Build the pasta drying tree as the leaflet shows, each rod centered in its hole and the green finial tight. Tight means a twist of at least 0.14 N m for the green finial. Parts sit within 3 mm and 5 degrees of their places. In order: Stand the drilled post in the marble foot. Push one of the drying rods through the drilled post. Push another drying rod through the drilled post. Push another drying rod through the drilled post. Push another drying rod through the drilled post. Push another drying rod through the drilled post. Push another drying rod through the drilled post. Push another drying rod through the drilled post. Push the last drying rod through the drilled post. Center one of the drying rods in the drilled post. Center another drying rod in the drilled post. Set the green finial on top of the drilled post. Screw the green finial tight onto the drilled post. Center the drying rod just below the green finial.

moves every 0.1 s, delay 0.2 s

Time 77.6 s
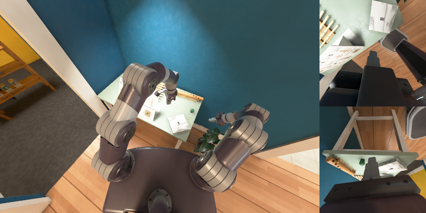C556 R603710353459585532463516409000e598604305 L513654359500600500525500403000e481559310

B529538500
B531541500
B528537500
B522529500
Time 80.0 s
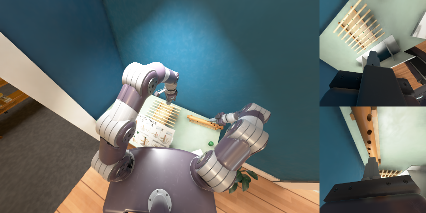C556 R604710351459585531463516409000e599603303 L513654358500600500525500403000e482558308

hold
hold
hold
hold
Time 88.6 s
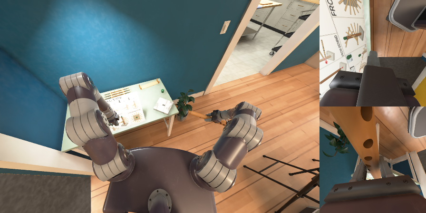C555 R598712360459585532463516409038e595607310 L413694338500600501516501401000e423571318

hold
hold
hold
hold
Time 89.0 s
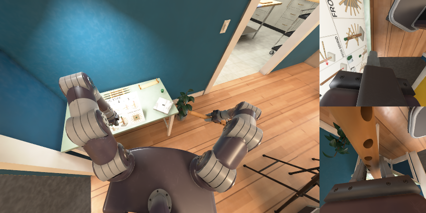C556 R598712359459586531463516408038e595607308 L413694337500600500516500401000e423571316

hold
R498498500500499499500
R491495503498493496500
R483493505495486493500
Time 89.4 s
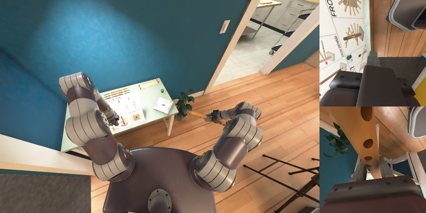C556 R598712359459586531463516408038e595607309 L413694337500600500516500401000e423571316

R478491503493480489500
R479490501491478486500
R483489499490482484500
R488488499491486483500
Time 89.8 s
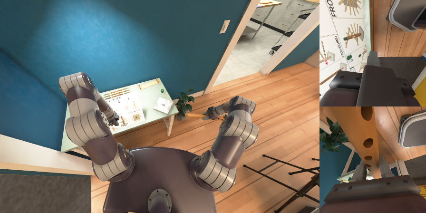C556 R591709361466593515488511401037e589602314 L413694337500600500516500401000e423571316

R491486500493488482500
R492485502495490482500
R491483504497490482500
R489481506499489483500
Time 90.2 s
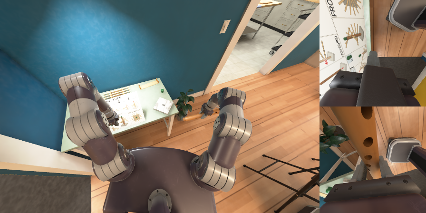C556 R586705361487599499510500400037e576594320 L413694337500600500516500401000e423571316

R486479507501488484500
R484478508502487484500
R480477509503487485500
R476476511505486487500
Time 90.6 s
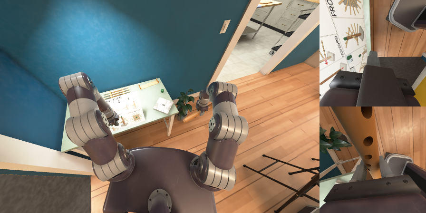C556 R581696364517598498528493404037e563587321 L413694337500600500516500401000e423571316

R473475511506485488500
R469474512506484488500
R464473513507483489500
R459472516509483490500
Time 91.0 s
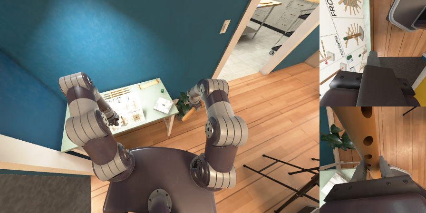C556 R572688368535593510545493411037e550579318 L413694337500600500516500401000e424571316

R457473516511483491500
R456474516511484493500
R454476516510485495500
R453477517510486497500
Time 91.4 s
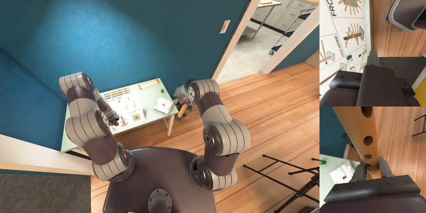C556 R554676375544584532566495425037e537574312 L413694337500600500516500401000e424571316

R453479518511486498500
R452482519511486498500
R454488521510487498500
R455495526510487498500
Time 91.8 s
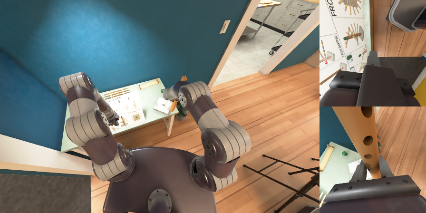C556 R530665385538572557582502443037e527573306 L413694337500600500516500401000e424571316

R462508532510487497500
R472520535510488495500 L501499499
R479531532510487494500
R484537524509487494500
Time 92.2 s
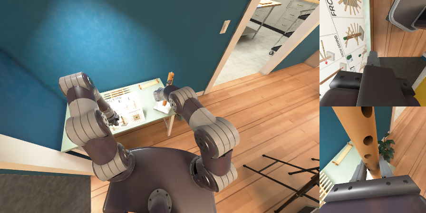C556 R512666398529561574592504460037e519582308 L414694337500600500516500401000e424571316

R491534513506490496500
R497526504503494498500
R500517500
R502508499
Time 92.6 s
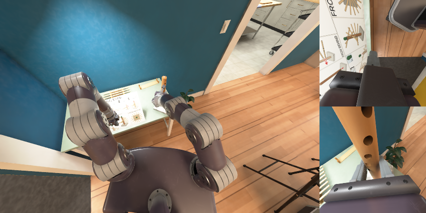C556 R505680407521551583597501475037e516602313 L414694337500600500516500401000e424571315

R503503499
hold
hold
hold
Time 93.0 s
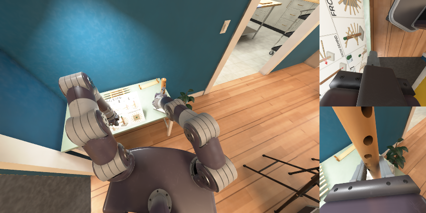C556 R505685407520550584597500477037e516607314 L414694337500600500516500401000e424571316

hold
hold
hold
R502499498
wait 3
R506498500503500499500
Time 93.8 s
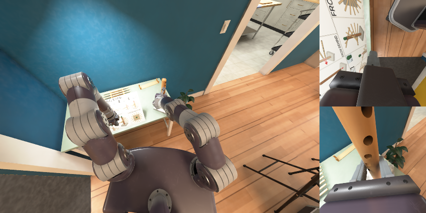C556 R505685407520550584597500477037e516607314 L414694337500600500516500401000e424571316

R510498500504500498500
R507500499
R503501499501501499500
R501500499
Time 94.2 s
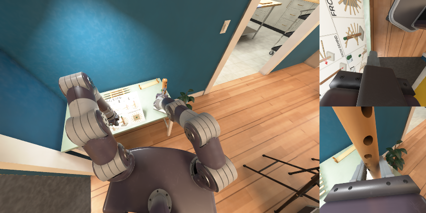C556 R508685407521547586597499477037e517609314 L414694337500600500516500401000e424571316

hold
hold
hold
R500501500
R499503502
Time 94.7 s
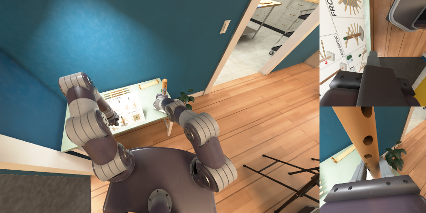C556 R508686408522547586597498476037e517610314 L414694337500600500516500401000e424571316

R500503502
R501503500
R501504498
R501504498
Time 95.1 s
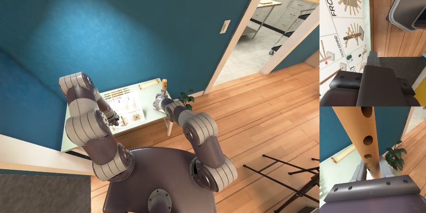C556 R507688409522547586597498476037e517612314 L414694337500600500516500401000e424571316

R500502499
hold
hold
hold
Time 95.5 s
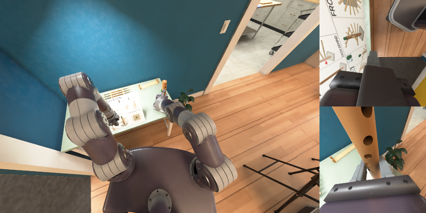C556 R507690409522546586597498476037e517614315 L414694337500600500516500401000e424571316

R502503498500500501500
R502507498500500502500
R502508498501500502500
R501507498
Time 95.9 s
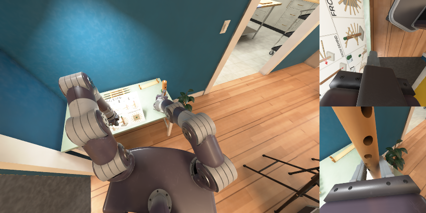C556 R507691409522546586597499476037e517614315 L414694337500600500516500401000e424571316

hold
R501500498
hold
hold
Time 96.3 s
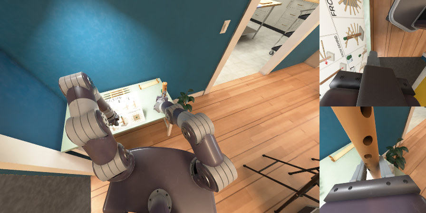C556 R508694408521546586597500476037e517617314 L414694337500600500516500401000e424571316

R501499499500500500523
hold
hold
hold
R501498497 L501497499
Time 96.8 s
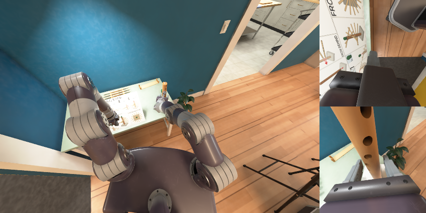C556 R508694408521546586597500476060e517618315 L414694337500600500516500401000e424571316

R499494489 L501486499
R496489481 L501473499
R495486476 L501459498
R496484473499502501500 L501448498
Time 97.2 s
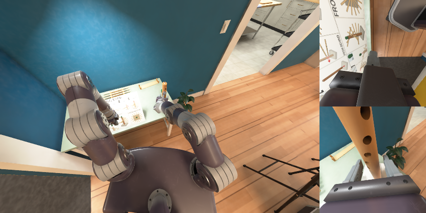C556 R507693406521546586597500476060e517616313 L414692337500600500516500401000e425569314

R500478468496507502500 L501444499
R504472464493511503500 L501446500
R509469462489513502500 L501456499
R514468461486514502500 L501469499
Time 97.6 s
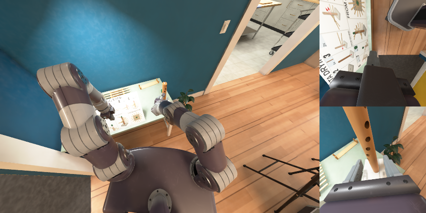C556 R506684393526549583595501470060e515604308 L414668337500600501516501401000e430554304

R519469460485514502500 L501483500
R524471458484513503500
R527474457483513505500
R528475456483513506500
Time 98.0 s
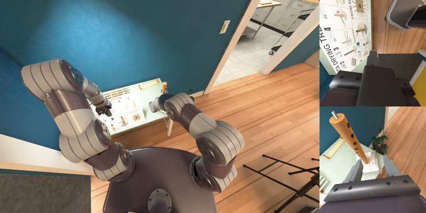C556 R512670376538565566588497453060e515582301 L414657337500600501516501401000e434546297

R529477456484512507500
R530478455485512508500
R529480456486512509500
R528481458486511510500
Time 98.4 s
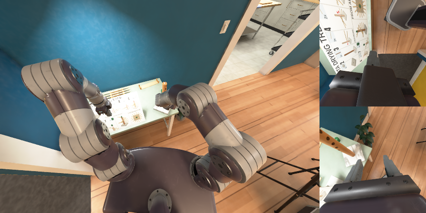C556 R524660357540582541579492439060e523563293 L414657337500600500516500401000e434547297

R528481460487510511500
R528481461489510512500e525473478 Le500501500
R529481462490510512500
R530481463490510513500
